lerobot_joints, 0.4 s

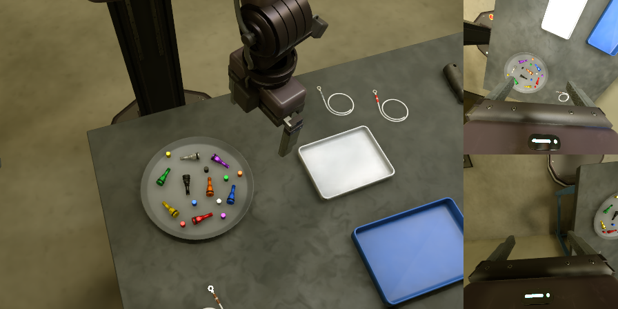R joints -19 126 20 112 -73 29 129, 423 -368 232, 0 0 -100, 0 100 0, 110. L joints 127 22 -115 92 -78 33 84, 503 99 260, -1 -1 -100, 95 31 -1, 110. Torso joints 725. Base. Camera 837 -70 824, -45 17 -88, 32 95 1
{"right_j1.pos": -18.8, "right_j2.pos": 125.7, "right_j3.pos": 19.6, "right_j4.pos": 112.4, "right_j5.pos": -72.9, "right_j6.pos": 29.5, "right_j7.pos": 129.0, "right_grip.pos": 100, "left_j1.pos": 126.5, "left_j2.pos": 22.1, "left_j3.pos": -115.3, "left_j4.pos": 92.2, "left_j5.pos": -78.4, "left_j6.pos": 33.4, "left_j7.pos": 84.1, "left_grip.pos": 100, "t1.pos": 725.4, "forward.pos": 0.0, "left.pos": 0.0, "turn_left.pos": 0.0}

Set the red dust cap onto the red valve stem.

{"right_j1.pos": -18.7, "right_j2.pos": 125.8, "right_j3.pos": 19.6, "right_j4.pos": 112.3, "right_j5.pos": -73.1, "right_j6.pos": 29.7, "right_j7.pos": 128.9, "right_grip.pos": 100, "left_j1.pos": 124.3, "left_j2.pos": 22.8, "left_j3.pos": -117.1, "left_j4.pos": 91.8, "left_j5.pos": -75.9, "left_j6.pos": 31.4, "left_j7.pos": 52.7, "left_grip.pos": 100, "t1.pos": 723.6, "forward.pos": 0.1, "left.pos": 0.0, "turn_left.pos": 0.0}
